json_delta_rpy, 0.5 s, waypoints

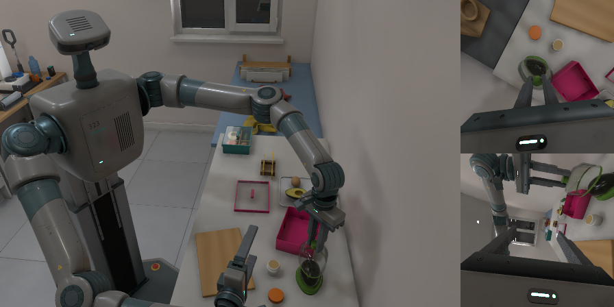R 657 20 229, -29 96 0, 0 0 -100, 110. L 779 185 161, -1 0 -100, -95 31 0, 24. Base. Camera 1018 -550 989, -50 66 -56, 80 59 -2

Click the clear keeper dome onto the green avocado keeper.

{"right": {"position": {"x": 0.1, "y": -0.3, "z": 0.0}}, "left": {"position": {"x": -0.6, "y": 0.0, "z": -16.8}, "rotation": {"roll": 0.1, "pitch": -0.1, "yaw": 0.1}, "grip": 0.14}}
